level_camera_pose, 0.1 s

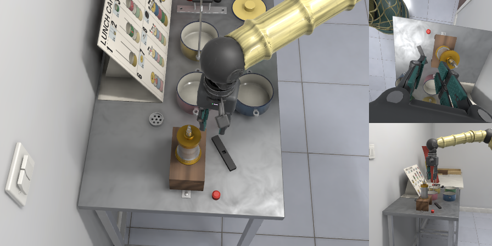R 77 920 499, 0 100 0, -98 0 21, 32. Base. Camera 1157, 1 88 47, 100 -1 0
R519730375500600500402500521032 B500500500

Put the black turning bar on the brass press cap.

R526743376500600500400500498032
